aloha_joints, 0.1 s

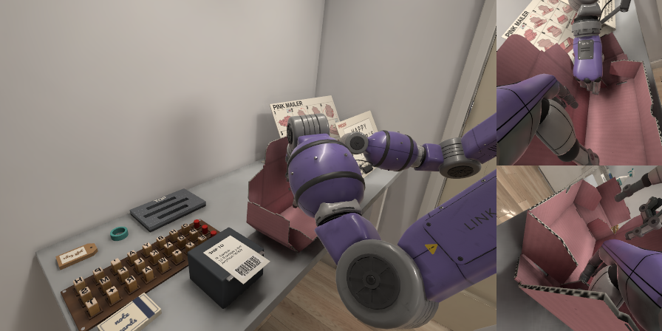R joints 49 24 -38 92 55 -60 -65, 521 -46 23, 42 1 -91, 2 100 2, 0, tips 17 36 106, 19 50 108, 7 46 62, -10 43 56. L joints 51 28 -29 110 48 -81 -21, 488 87 115, 11 6 -99, -51 86 0, 53, tips 15 0 124, 15 -93 125, 6 -44 74, -10 -40 66. Torso joints 461. Base. Camera 177 614 449, 62 -68 -39, -73 -68 1
[0.888, 0.483, -0.503, 1.923, 0.843, -1.419, -0.359, 0.55, 0.015, 0.000, 0.124, 0.015, -0.093, 0.125, 0.006, -0.044, 0.074, -0.010, -0.040, 0.066, 0.863, 0.425, -0.655, 1.613, 0.959, -1.043, -1.142, 0.00, 0.017, 0.036, 0.106, 0.019, 0.050, 0.108, 0.007, 0.046, 0.062, -0.010, 0.043, 0.056, 0.461, 0.000, 0.000, 0.000]

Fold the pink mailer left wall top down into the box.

[0.905, 0.506, -0.482, 1.966, 0.875, -1.461, -0.336, 0.60, 0.014, 0.005, 0.124, 0.015, -0.098, 0.125, 0.006, -0.044, 0.074, -0.010, -0.040, 0.066, 0.865, 0.419, -0.659, 1.582, 0.968, -1.038, -1.158, 0.00, 0.022, 0.060, 0.091, 0.025, 0.030, 0.090, 0.007, 0.045, 0.064, -0.010, 0.043, 0.056, 0.461, 0.000, 0.000, 0.000]
